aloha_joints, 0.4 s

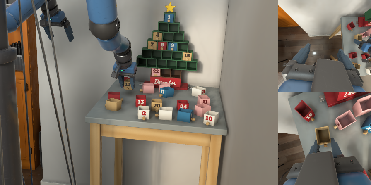R joints -9 19 56 -5 -48 9, 633 -140 806, 47 2 -88, 3 -100 0, 40. L joints -9 5 114 -2 -88 4, 549 149 1013, 49 -5 -87, -9 -100 0, 94. Torso joints 785. Base. Camera -852 -652 1259, 91 28 -30, 30 -95 4
[-0.156, 0.079, 1.981, -0.032, -1.543, 0.063, 1.00, -0.159, 0.339, 0.976, -0.079, -0.830, 0.165, 0.43, 0.785, 0.000, 0.000, 0.000]

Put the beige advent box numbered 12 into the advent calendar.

[-0.156, 0.081, 1.977, -0.031, -1.542, 0.064, 1.00, -0.023, 0.369, 1.195, 0.041, -1.076, -0.085, 0.37, 0.785, 0.000, 0.000, 0.000]
